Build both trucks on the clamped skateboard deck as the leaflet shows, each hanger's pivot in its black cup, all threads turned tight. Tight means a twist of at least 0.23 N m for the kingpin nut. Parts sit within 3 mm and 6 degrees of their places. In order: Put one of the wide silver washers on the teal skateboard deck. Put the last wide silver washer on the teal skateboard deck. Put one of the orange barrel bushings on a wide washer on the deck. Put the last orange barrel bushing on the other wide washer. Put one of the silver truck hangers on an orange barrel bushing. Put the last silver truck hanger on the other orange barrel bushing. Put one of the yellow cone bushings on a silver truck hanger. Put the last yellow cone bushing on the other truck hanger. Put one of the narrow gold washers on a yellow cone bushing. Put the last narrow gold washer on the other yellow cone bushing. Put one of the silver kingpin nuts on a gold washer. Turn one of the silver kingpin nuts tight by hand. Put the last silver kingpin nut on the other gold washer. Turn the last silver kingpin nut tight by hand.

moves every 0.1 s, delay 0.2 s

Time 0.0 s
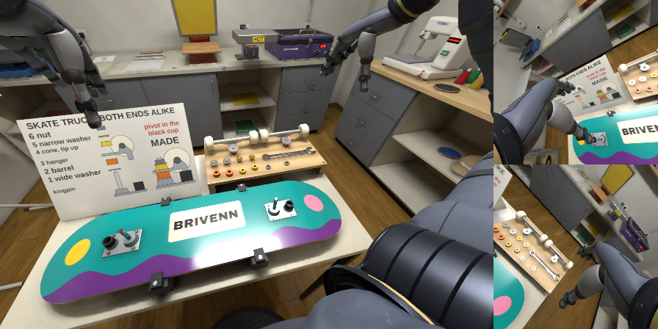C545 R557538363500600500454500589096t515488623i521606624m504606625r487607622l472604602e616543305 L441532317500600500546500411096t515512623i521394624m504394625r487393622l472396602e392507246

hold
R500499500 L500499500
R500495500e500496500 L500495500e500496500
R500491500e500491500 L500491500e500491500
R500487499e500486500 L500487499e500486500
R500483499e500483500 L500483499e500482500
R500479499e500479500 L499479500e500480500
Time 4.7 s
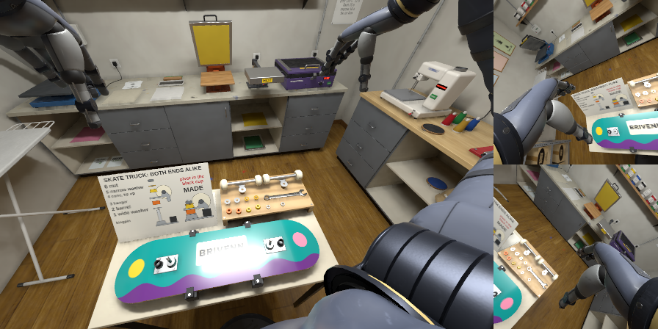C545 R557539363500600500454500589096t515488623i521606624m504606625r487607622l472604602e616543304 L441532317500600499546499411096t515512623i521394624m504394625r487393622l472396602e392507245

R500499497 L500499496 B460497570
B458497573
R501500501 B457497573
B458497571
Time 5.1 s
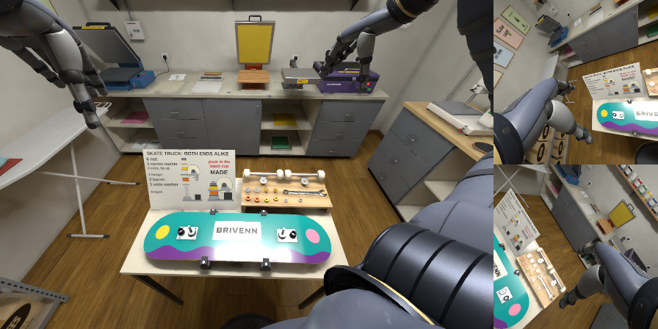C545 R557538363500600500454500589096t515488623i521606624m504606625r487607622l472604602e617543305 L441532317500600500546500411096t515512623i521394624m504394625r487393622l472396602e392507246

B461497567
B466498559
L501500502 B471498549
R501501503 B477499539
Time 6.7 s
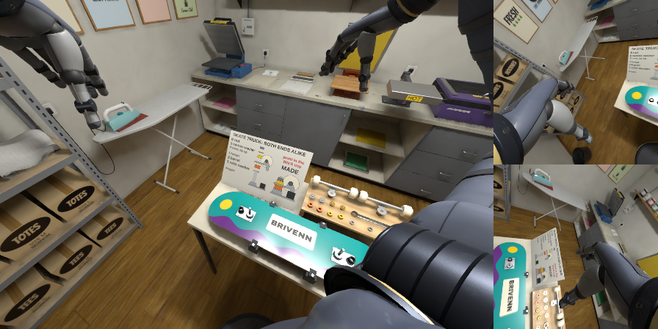C545 R557538363500600500454500589096t515488623i521606624m504606625r487607622l472604602e616543305 L441532317500600500546500411096t515512623i521394624m504394625r487393622l472396602e392507246

B565502534
B562502532
B557502529
B550501525
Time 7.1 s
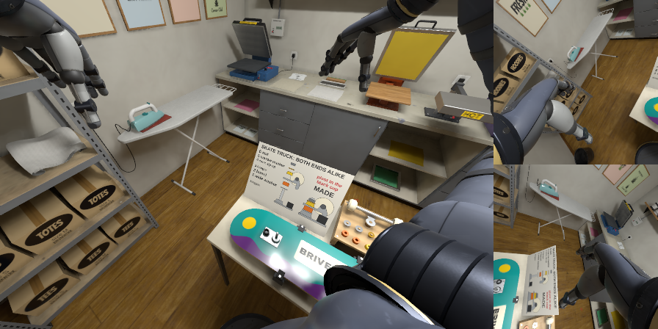C545 R557538363500600500454500589096t515488623i521606624m504606625r487607622l472604602e616543305 L441532317500600500546500411096t515512623i521394624m504394625r487393622l472396602e392507245

B542501520
B532501517
R504499495 L504498496 B522500512
B510500504
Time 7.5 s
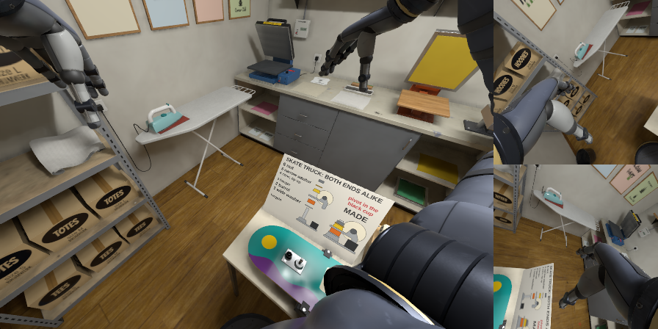C545 R557538363500600500454501589096t515488623i521606624m504606625r487607622l472604602e617543304 L441533317500600500546499411096t515512623i521394624m504394625r487393622l472396602e393507245

B502500497
B497500488
B496500476
R502500499 L502499499 B494500465
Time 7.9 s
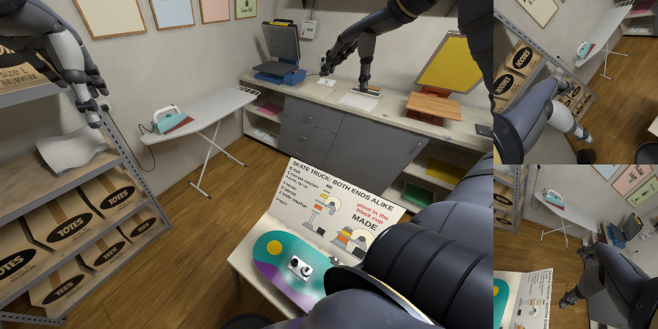C545 R557538363500600500454500589096t515488623i521606624m504606625r487607622l472604602e617543305 L441532317500600500546500411096t515512623i521394624m504394625r487393622l472396602e392507246

R502500501 B492501455
B491501447
B490501440
R502500498 L502499498 B488501434
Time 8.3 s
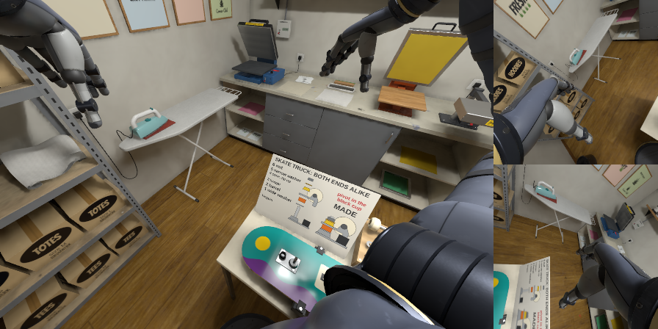C545 R558538362500600500454500589096t515488623i521606624m504606625r487607622l472604602e617543305 L441532317500600500546500411096t515512623i521394624m504394625r487393622l472396602e393507246

B487501428
R501499498 B487501424
B487501422
L500500500 B487501422
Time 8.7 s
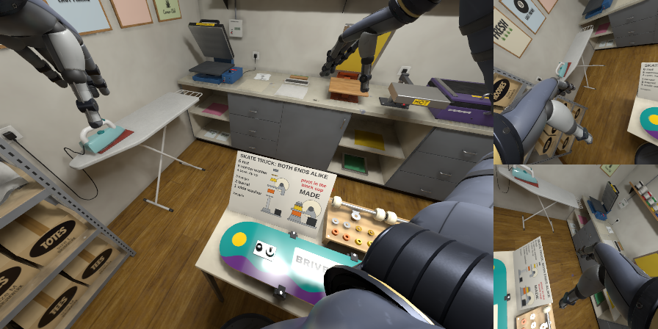C545 R558538363500600500454500589096t515488623i521606624m504606625r487607622l472604602e613543309 L441532317500600500546500411096t515512623i521394624m504394625r487393622l472396602e391507243

B487501423
B487501425
R500499498 B487501429
B488501434
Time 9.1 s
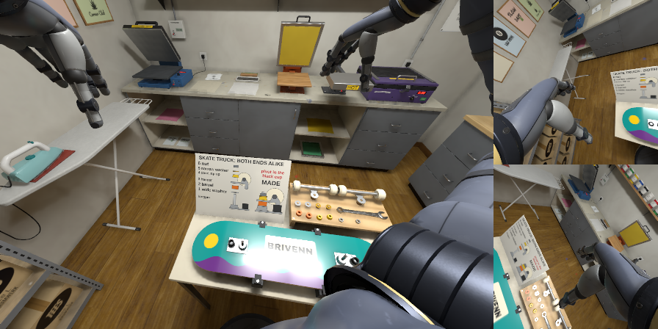C545 R558538362500600500454500589096t515488623i521606624m504606625r487607622l472604602e616543305 L442532317500600500546500411096t515512623i521394624m504394625r487393622l472396602e392507246

B490501440
R498500500 L498500500 B491501448
B493501458
R497500501 B495501468
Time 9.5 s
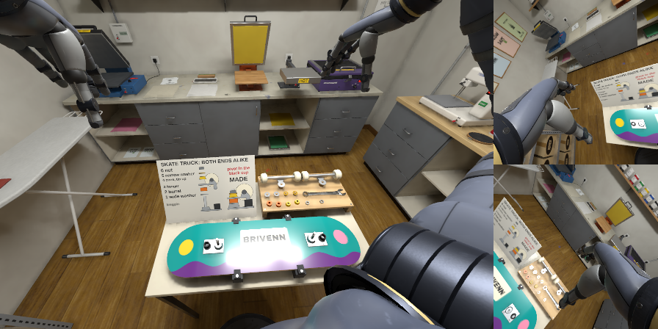C545 R558538362500600500454500589096t515488623i521606624m504606625r487607622l472604602e616543305 L442532317500600500546500411096t515512623i521394624m504394625r487393622l472396602e392507247

L497501500 B496501477
B498501488
R498500500 L498500499
hold
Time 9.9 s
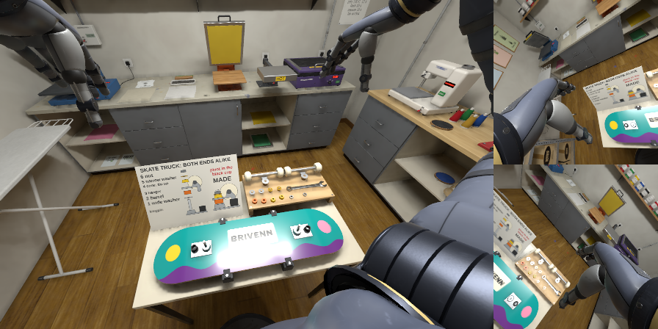C545 R558538363500600500454500589096t515488623i521606624m504606625r487607622l472604602e616543305 L441532317500600500546500411096t515512623i521394624m504394625r487393622l472396602e392507246

hold
R499500500
hold
hold
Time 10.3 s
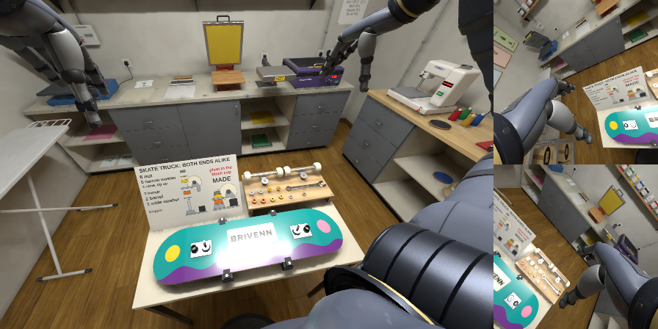C545 R558538363500600500454500589096t515488623i521606624m504606625r487607622l472604602e617543305 L441532317500600500546500411096t515512623i521394624m504394625r487393622l472396602e392507246

hold
hold
hold
Rm500499500 B500500500
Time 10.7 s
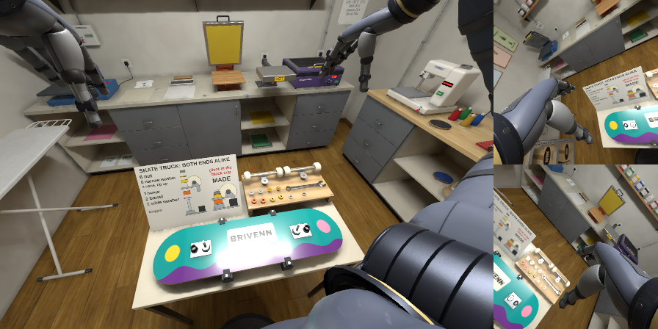C545 R557538363500600500454500589096t515488623i521606624m504606625r487607622l472604602e616543305 L441532317500600500546500411096t515512623i521394624m504394625r487393622l472396602e392507246

Ri498500500m500485500r500492501l500499501
Ri496500500m500453485r500462496l502480507
Ri495500500m501445465r502437471l505448498
Rm502459453r502447450l507438471
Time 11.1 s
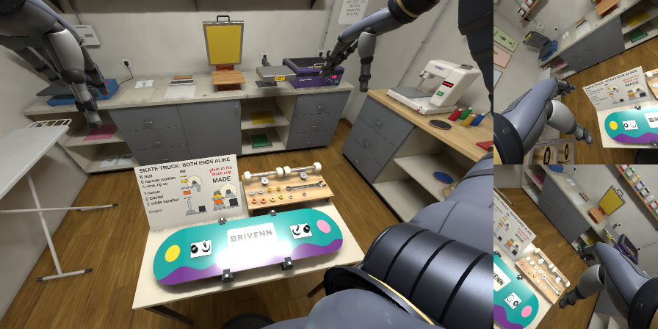C545 R557538363500600500454500589092t515488623i519606624m504585623r487592623l472599605e616543305 L441532317500600500546500411096t515512623i521394624m504394625r487393622l472396602e392507246

Ri498500500m502483465r502475452l505460452
Rr501496474l502487464
Rl500500483
Rr500500498
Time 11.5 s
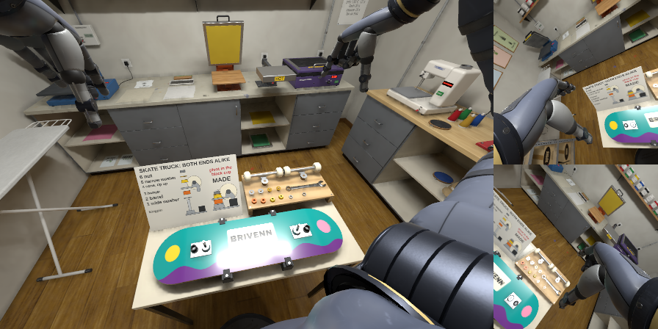C545 R557538363500600500454500589072t515488623i516605624m506544576r490540569l479538565e616543305 L441532317500600500546500411096t515512623i521394624m504394625r487393622l472396602e392507246

R498505500t500508501i500492501m500500499r500500498l500501497
R494515502500501500500t500512501i500489501
R489529505500504500500t500513501i500488501
R485542506500507500500t500511497i500487491
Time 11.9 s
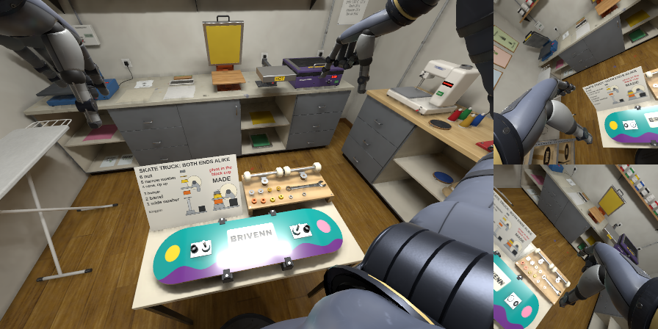C545 R556541363500600500454500589061t515495624i515597625m506543574r490540566l478539560e617544305 L441532317500600500546500411096t515512623i521394624m504394625r487393622l472396602e392507246

R481551508501509500500t500511491i500486486
R479556509501510500500t501513483i501488484
R478558508501511500500i500497493
R478559508501511501500i500497496
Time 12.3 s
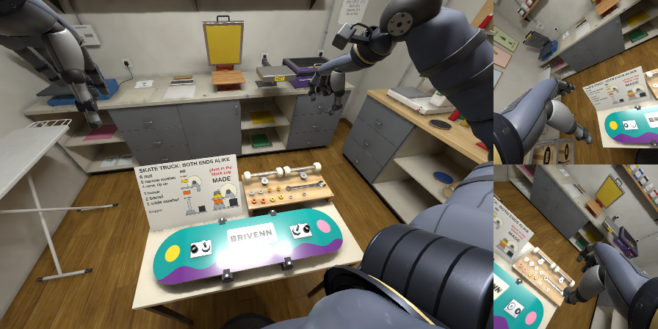C545 R548562366500600501466500594035t516511616i516579612m506543574r490540566l478539560e618550304 L441532317500600500546500411096t515512623i521394624m504394625r487393622l472396602e392507246

R478559509501510501500t499499500i500501500
R478559509501510500500t499506500i501493497m500500499r500501499l501500499e489493514
R478559509501511500500t500503499i500498499m500500501r500501500l501500500
R478558509501511500500t501509497i501493497m500500499r500500499l501500499
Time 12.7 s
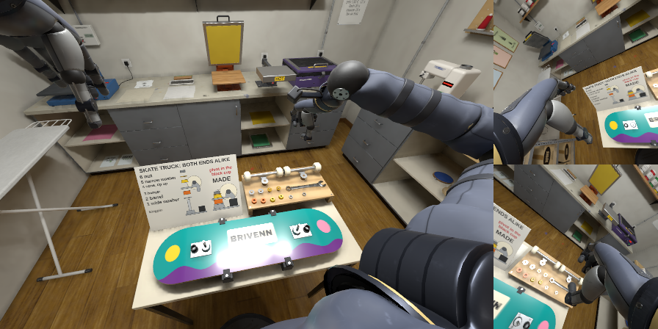C545 R539589370500600501481499598030t516516609i516577608m506543574r490540566l478539560e615549308 L441532317500600500546500411096t515512623i521394624m504394625r487393622l472396602e392507246

R477559509501511500500t501499498i500502500m500500501r500500501l500500501
R477559509501511500500t500498500e469503533
R478559509501511501500e465509533
R478560510501511501500
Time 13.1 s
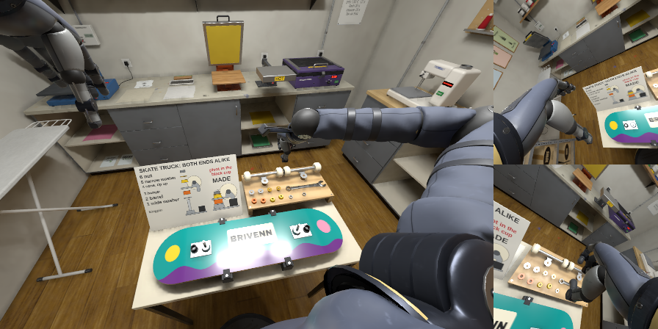C545 R529614374501600502498498600025t517519606i517575607m506543574r490540566l479539560e604547321 L441532317500600500546500411096t515512623i521394624m504394625r487393622l472396602e392507246

R478559510501510500500t500499500
R477559509501510500500l500500499
R477558509502511500500e451526524
R478558509502511500500e450530519
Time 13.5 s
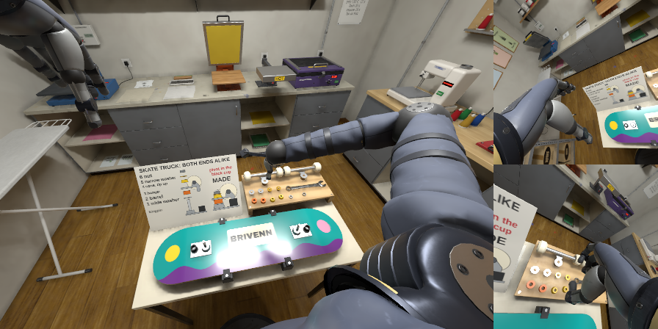C545 R520641378501600502514498599027t516518607i516576607m506543575r490540566l478539560e585555334 L441532317500600500546500411096t515512623i521394624m504394625r487393622l472396602e392507246

R478556509501510500500e451535513
R480553509501510500500e455535507
R484544507501508500500e464531502
R488530505501505500500e476522499
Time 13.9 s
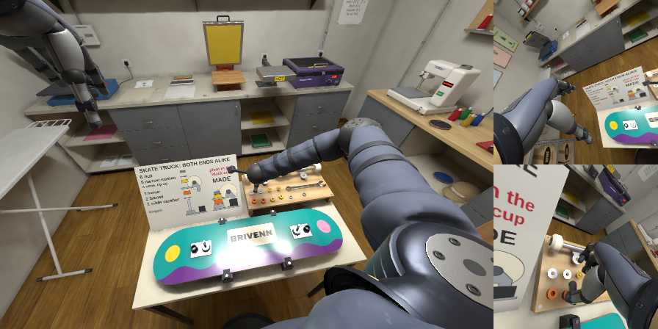C545 R510666382501600503529497596027t516518607i516576607m506543575r490540566l478539559e564569340 L441532317500600500546500411096t515512623i521394624m504394625r487393622l472396602e392507246

R493517503e484513499
R497509501
R499504501
hold
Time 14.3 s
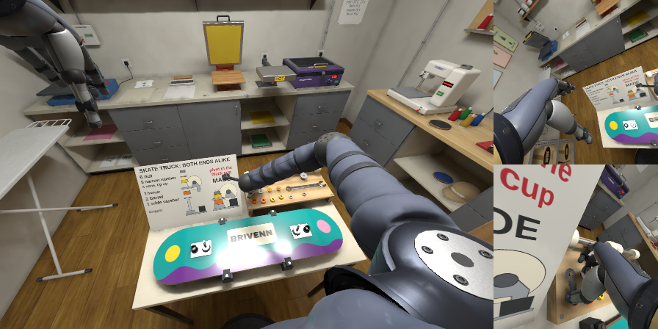C545 R507676383502600504533496594027t516518607i516576607m506543575r490540566l478539559e556576340 L441532317500600500546500411096t515512623i521394624m504394625r487393622l472396602e392507246

hold
hold
R500499500500501500500
hold
hold
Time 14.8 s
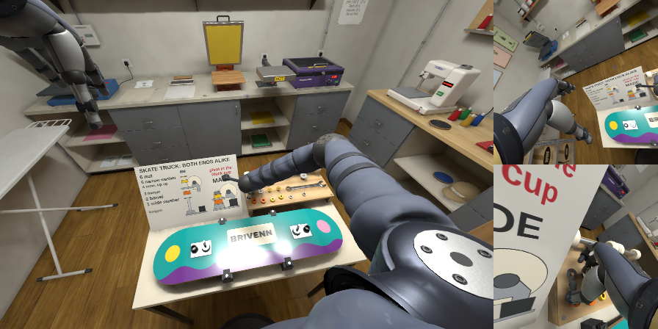C545 R507676384501600504534496594027t516518607i516576607m506543575r490540566l478539559e556576340 L441532317500600500546500411096t515512623i521394624m504394625r487393622l472396602e392507246

hold
R500505499t500505500i500495501
R501509499
R501509499i500495500
R500505500i501495500
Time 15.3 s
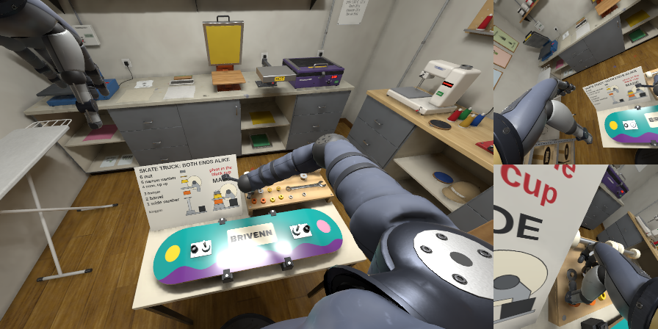C545 R507678383502600504534496594024t516520607i516573608m506543575r490540566l478539559e555578339 L441532317500600500546500411096t515512623i521394624m504394625r487393622l472396602e392507246

Ri501495500
Rt500498500i501495500
Rt500496500i500495500
Ri500495500
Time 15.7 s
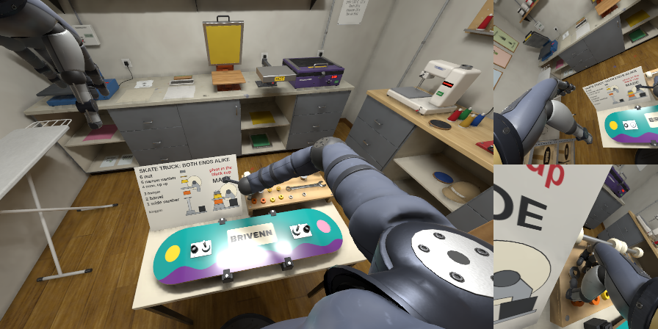C545 R507679383501600504534496594018t516523607i517567608m506543575r490540566l478539559e555579339 L441532317500600500546500411096t515512623i521394624m504394625r487393622l472396602e392507246

Ri500495500
Ri501495500
Ri501495500
Rt500501500i500499499m500500499
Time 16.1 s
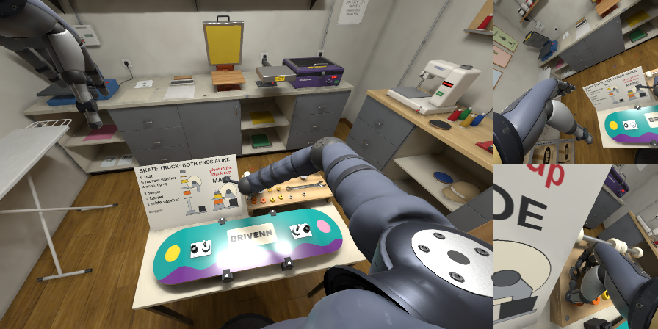C545 R507679383501600504534496594018t516519607i518561608m506543575r490540566l478539559e555579339 L441532317500600500546500411096t515512623i521394624m504394625r487393622l472396602e392507246

Rt500504499i500497498m500500498r500500498l501500499
R500498499t501506498i501495496m500500497r500500497l501500497
R500497499t500505499i501494497m500500497r500500497
R499495499t500505499i501493497m500500497r500500497l501500497
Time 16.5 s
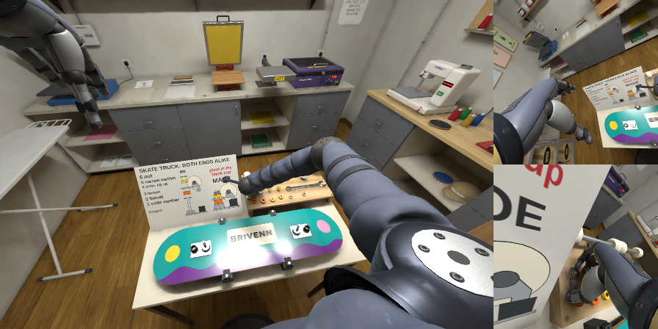C545 R507679383501600504534496594015t516522606i518560608m506544573r490540565l479539559e555579339 L441532317500600500546500411096t515512623i521394624m504394625r487393622l472396602e392507246

R499492499i501492497m500500497r500500497
R499488498500499500500t500504498m500500497r500500497l501501498
R498479494500498500500m500500497r500500497l500500498
R496472485500496500500m500500497l500500498e513481503
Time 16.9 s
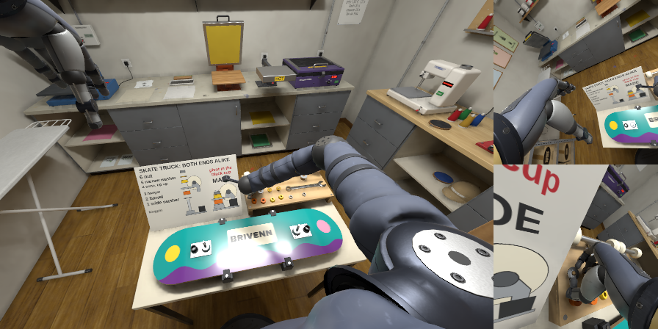C545 R507677383501600504534496594013t517524607i518561609m506544569r490540561l479539555e557577340 L441532317500600500546500411096t515512623i521394624m504394625r487393622l472396602e392507246

R489473467500492500500m500500497r500501497l500500498e509481503
R481479451500489500500e502488502
R471485444500488500500m500500497l500501499e491496502
R464490444499488500500m500501498r500501498l500501499e479503502
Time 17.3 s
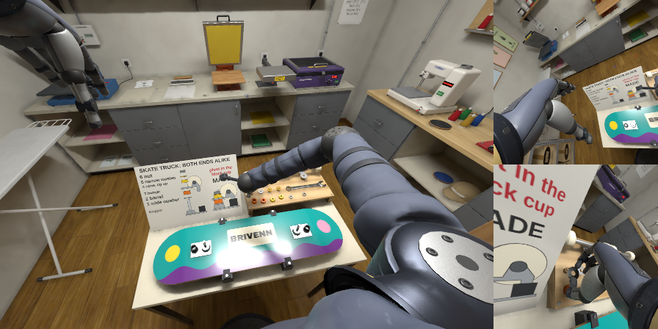C545 R502665370501600504523496597013t517524607i518561609m506544565r490541558l479540552e560570341 L441532317500600500546500411096t515512623i521394624m504394625r487393622l472396602e392507246

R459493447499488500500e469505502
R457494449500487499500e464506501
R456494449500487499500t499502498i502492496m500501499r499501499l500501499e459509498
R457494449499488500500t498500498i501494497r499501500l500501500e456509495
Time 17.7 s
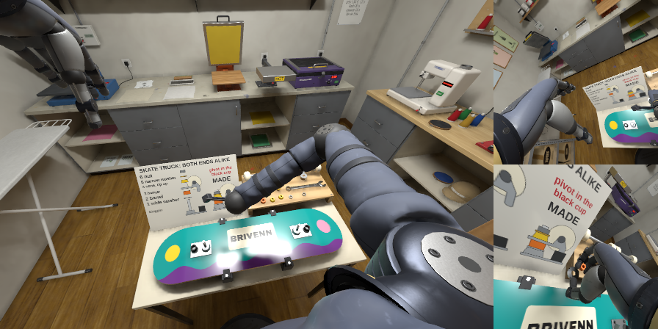C545 R487661349500600504507496600013t517524607i518561609m506544563r490542556l479541551e548571342 L441532317500600500546500411096t515512623i521394624m504394625r487393622l472396602e392507246

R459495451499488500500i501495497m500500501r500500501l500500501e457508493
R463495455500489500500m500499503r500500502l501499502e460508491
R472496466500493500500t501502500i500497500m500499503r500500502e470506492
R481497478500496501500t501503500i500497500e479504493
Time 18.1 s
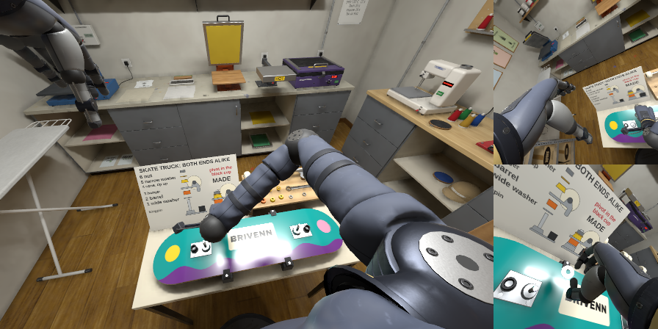C545 R469659327500600504488496599011t516524606i519556606m506545563r490542557l478541552e530575339 L441532317500600500546500411096t515512623i521394624m504394625r487393622l472396602e392507246

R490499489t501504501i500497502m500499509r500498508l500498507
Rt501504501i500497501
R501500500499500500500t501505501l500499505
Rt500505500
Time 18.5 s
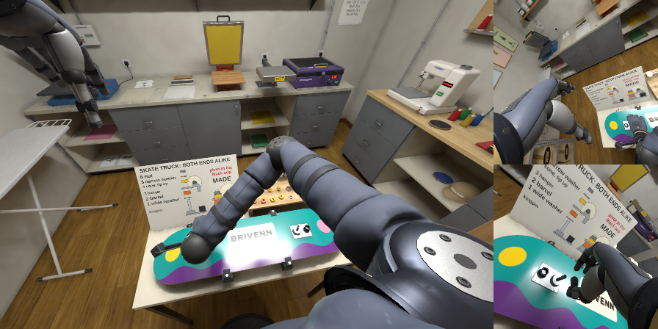C545 R462658319499600504483496598005t517528606i519553608m507543570r490541562l479539557e524576337 L441532317500600500546500411096t515512623i521394624m504394625r487393622l472396602e392507246

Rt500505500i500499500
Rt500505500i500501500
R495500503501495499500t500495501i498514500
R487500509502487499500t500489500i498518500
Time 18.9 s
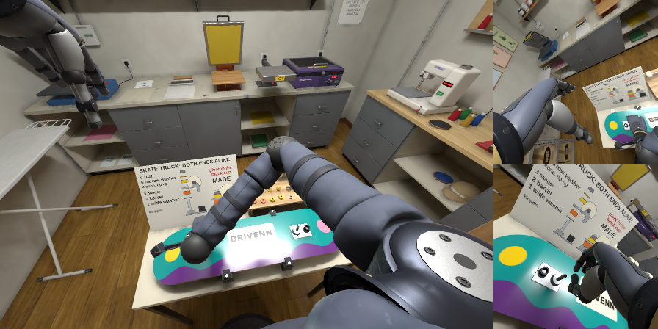C545 R462658319499600504483496598000t517534607i519552608m507543574r490540566l478539559e524576337 L441532317500600500546500411096t515512623i521394624m504394625r487393622l472396602e392507246

R480501514503478498500
R478501516503472498500e499481504
R477501517503469497500e499479504
R477500517504469497500e501485503
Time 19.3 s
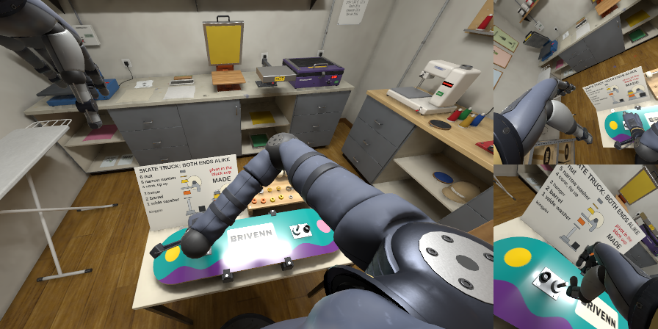C545 R455658323501600507459494591017t517525607i517569608m507543574r490540566l478539559e523571338 L441532317500600500546500411096t515512623i521394624m504394625r487393622l472396602e392507246

R477500516504469498500e507494503
R477501516504468498500e507494503
R477501517504468498500e499491501
R477501517503469498500e497494500
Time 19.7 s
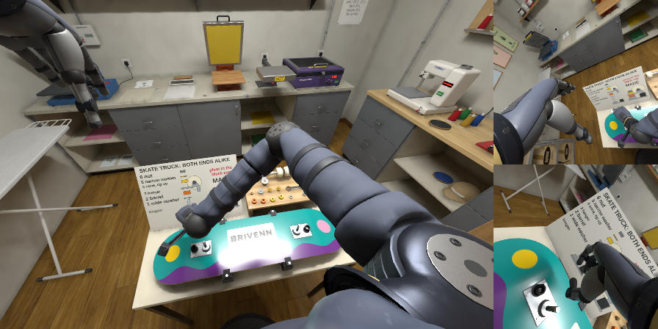C545 R445659331501599513422493562018t517524607i517570608m507543574r490540566l478539559e524566339 L441532317500600500546500411096t515512623i521394624m504394625r487393622l472396602e392507246

R478504516503469497500e496498499
R478507516504468497500e487497496
R479511515504468498500
R481516513503469498500
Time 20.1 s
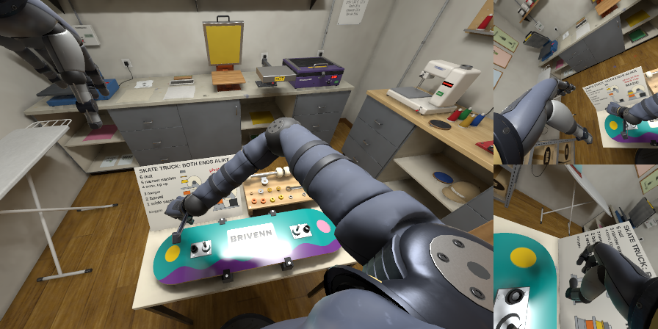C545 R435660338498598518402495519018t517524607i517570608m507543574r490540566l478539559e520563338 L441532317500600500546500411096t515512623i521394624m504394625r487393622l472396602e392507246

R485515510503474499500
R490511506502481500500e479505488
R496511503502486499500e493512494
R499512502502488498500e497516496
